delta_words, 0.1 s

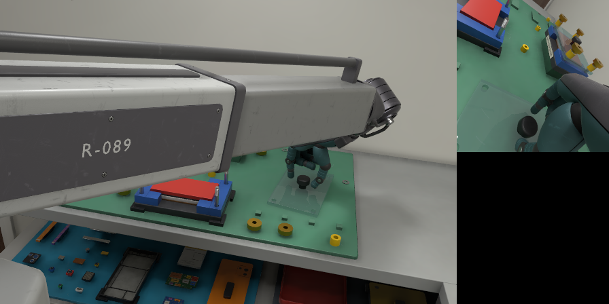R 186 497 826, 0 100 0, -80 0 61, 20, tips 15 22 122, 15 78 122, 6 36 87, -8 31 78, -18 33 70. Base. Camera 536, 3 47 88, 100 -5 0

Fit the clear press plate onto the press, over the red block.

R close 5t500503500i500494500m500500500r500500500l500500500
